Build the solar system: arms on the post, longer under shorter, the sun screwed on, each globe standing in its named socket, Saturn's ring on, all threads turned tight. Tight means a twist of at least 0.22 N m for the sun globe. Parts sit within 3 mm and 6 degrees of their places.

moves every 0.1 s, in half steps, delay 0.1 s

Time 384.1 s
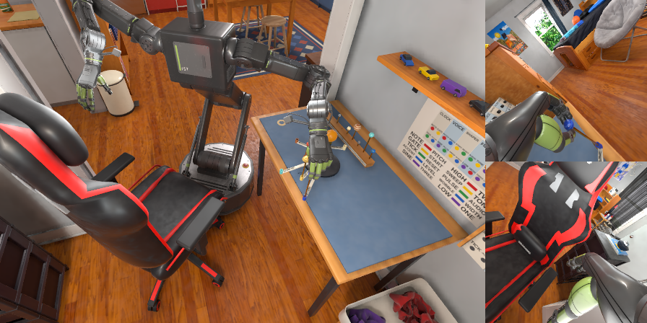C548 R357654475501600500471500404096t515488623i521606624m504606625r487607622l472604602e332587566 L561680399501598479501521598015t515470624i523438624m506441626r490456556l478458551e578648505

L498506502
L498506502
L500506502
L500506502
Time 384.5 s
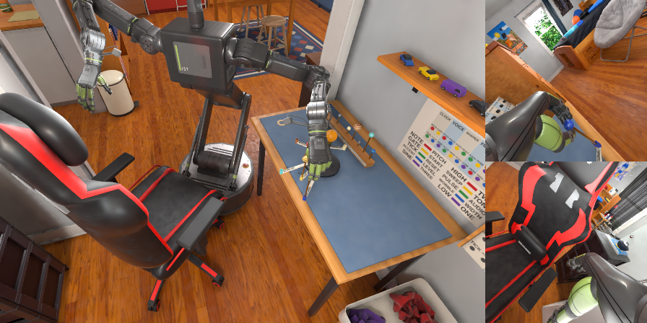C548 R357654475501600500471500404096t515488623i521606624m504606625r487607622l472604602e332587566 L561682399501598479501521598015t515470624i523438624m506441626r490456556l478458551e578649506

L498506502
L498498500
hold
Lt501497500i500503500m500501500
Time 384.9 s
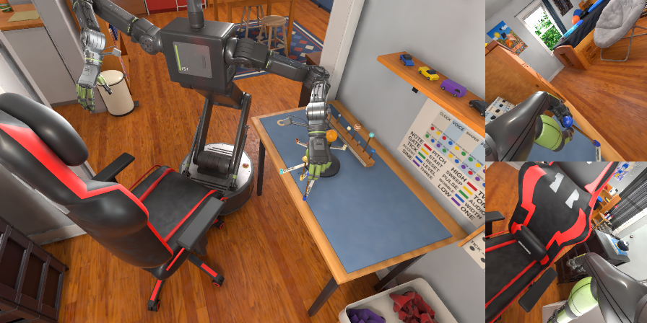C548 R357654475501600500471500404096t515488623i521606624m504606625r487607622l472604602e332587566 L561682399501598479501521598005t514463622i523438624m506448623r490456556l478458551e578649506

Lt502498500i500502500
hold
Lt501496500i500502500m500501500
Lt500497500
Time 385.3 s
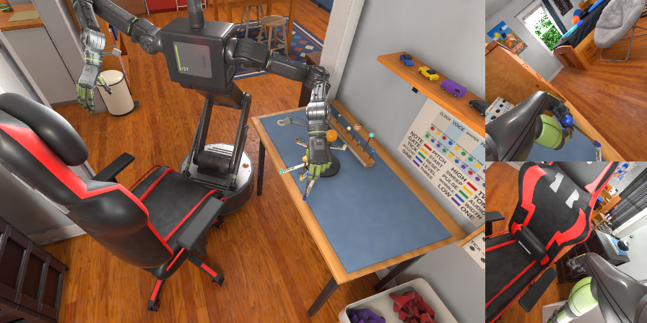C548 R357654475501600500471500404096t515488623i521606624m504606625r487607622l472604602e332587566 L561682399501598479501521598004t515462622i523439625m506447624r490456556l478458551e578649506

Lt500499500i500501500
Lt500502500i500499500m500498500
Lt500504499i500497499m500496500
Lt500506500i500495500m500494501
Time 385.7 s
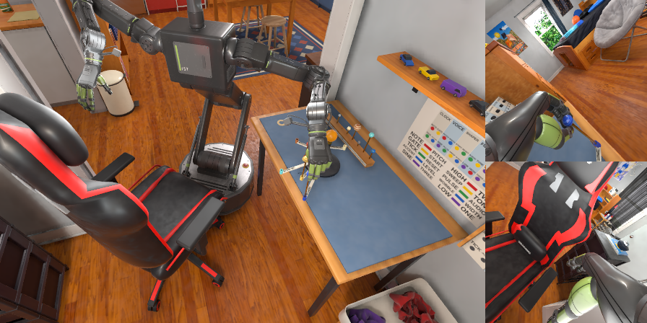C548 R357654475501600500471500404096t515488623i521606624m504606625r487607622l472604602e332587566 L561682399501598479501521598007t515464623i523438625m506447623r490456556l478458551e578649506

Lt500510501i500492500m500486501r500500503l500500502
Lt500510502i500493501m500487502r500502506l501502505
Lt500507501i500497500m500490501r501504505l501503506
Lr500502505l501501503
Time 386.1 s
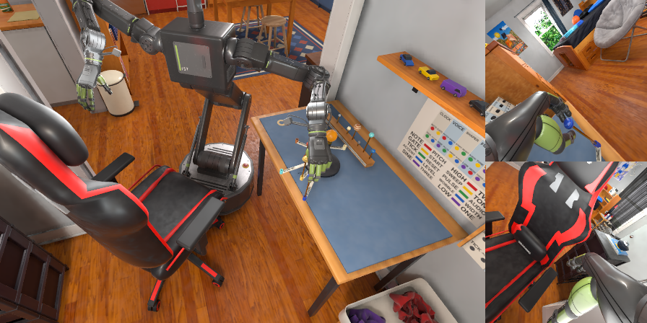C548 R357654475501600500471500404096t515488623i521606624m504606625r487607622l472604602e332587566 L561682399501598479501521598028t514474624i523430625m506433625r490459561l478460555e578649506

Lm500498500r500499503l500500502
L500496502t501497500i500504500m500503500r500500504l501501503
L499474506
L499450512t500501500i500499500m500501500
